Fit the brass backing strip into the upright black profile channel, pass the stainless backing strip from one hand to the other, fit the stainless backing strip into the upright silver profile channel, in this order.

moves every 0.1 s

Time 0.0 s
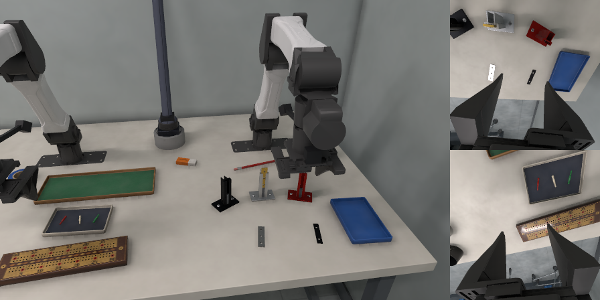C532 R395609380500600500599500513075 L542608400500600499599500514075

L500500500500500500465
L495501504498499500500
L487502511495498501500
L478501521491497501500
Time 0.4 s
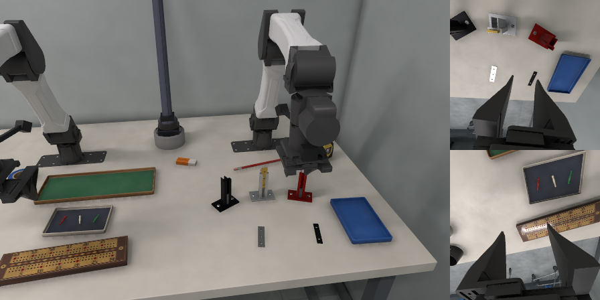C532 R395609380501600500599500513075 L539609402499600496599501515040

L471500529487496502500
L469500531486495502500
L471501528487495502500
L476501522490496502500
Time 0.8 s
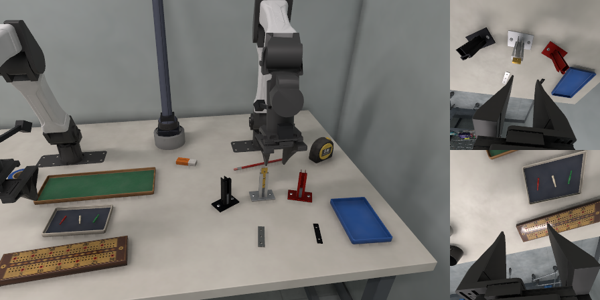C532 R395609380501600500599500513075 L529609413498598479598506519040

L482501517493497502500
L489500510496498501500
L495500505
hold
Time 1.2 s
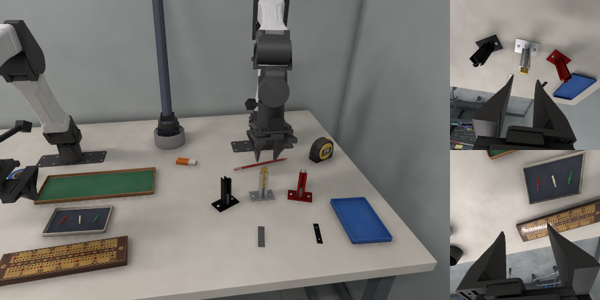C532 R395609380501600500599500513075 L525609417497597475597509521040

L500500500499500500500
hold
hold
L500503498
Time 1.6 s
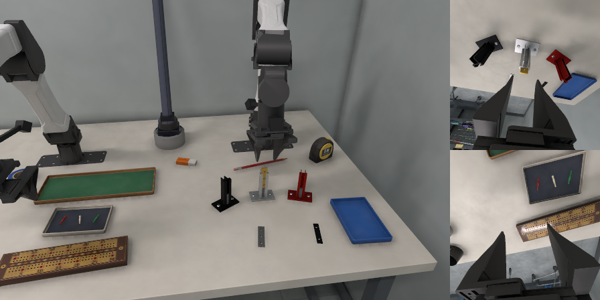C532 R395609380501600500599500513075 L525609417497597475597509521040

L498509495498499499500
L498514494
L499517496
L500516499
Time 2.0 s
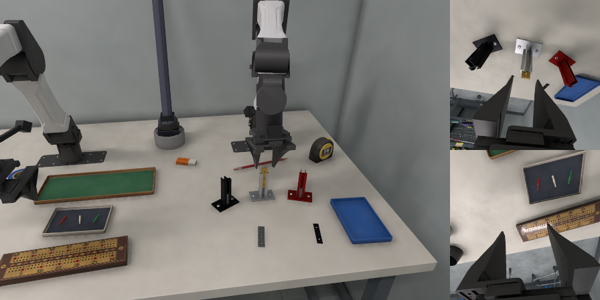C532 R395609380501600500599500513075 L524614416497596473597509521040

L500512500
L500507499
hold
hold
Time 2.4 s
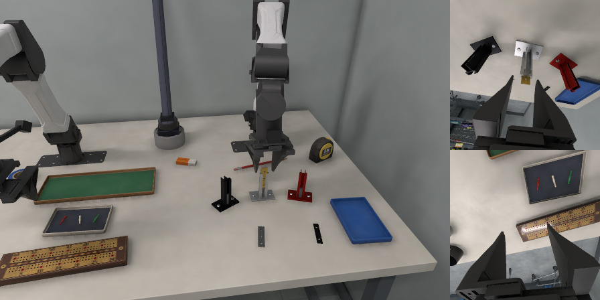C532 R395609380501600500599500513075 L524616416497596473597509521040

L501501500500499499460
hold
L501501499500500500500
L500500499
hold
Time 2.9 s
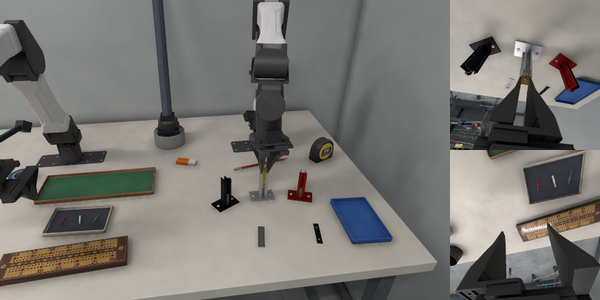C532 R395609380501600500599500513075 L524616416498596473597508521014

hold
L500494499
L500487499
L500478500
L499471500
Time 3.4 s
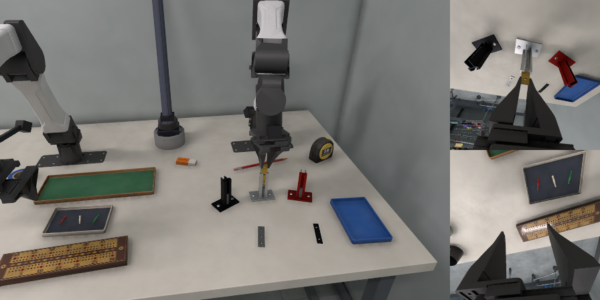C532 R395609380501600500599500513075 L525612416498596473597508521014

L500469500
L500471500500499500500
L496479500499497500500
L492486499497493500500
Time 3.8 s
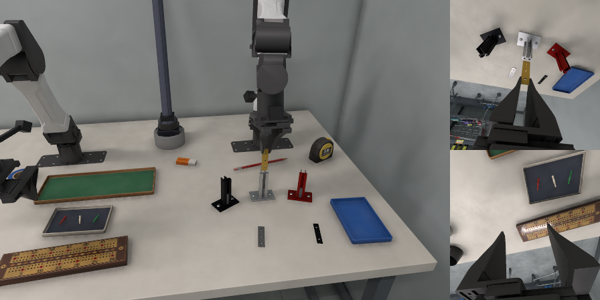C532 R395609380501600500599500513075 L524602415498596473597508522014

L484492497496488501500
L478496495494484501500
L474498493493482501500
L472500493492481501500
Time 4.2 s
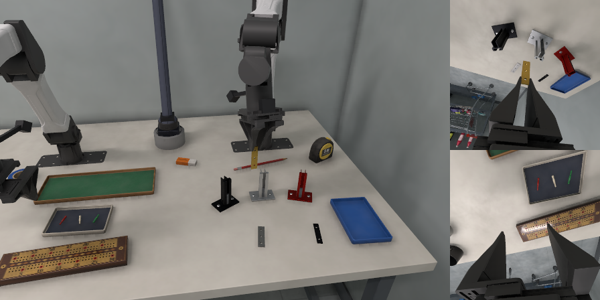C532 R395609380501600500599500513075 L517600414502594467592512538014

L470500494493481501500
L471500495493482501500
L474501496493483500500
L479503497494486500500
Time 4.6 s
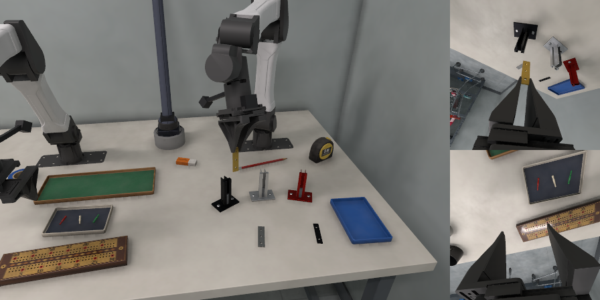C532 R395609380501600500599500513075 L506600413509591460580517557014

L485506497496490500500
L491508497498494500500
L496507498
hold
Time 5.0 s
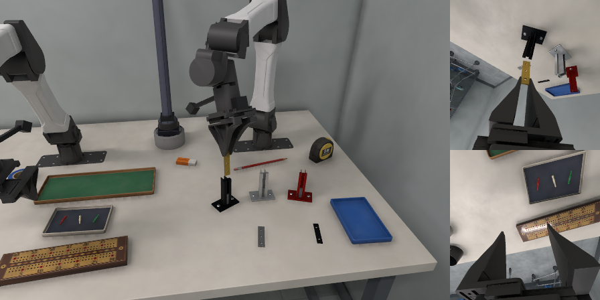C532 R395609380501600500599500513075 L502603412513590458575519563014

L500501498499499500500
hold
hold
L500501497
L500502495498500500500
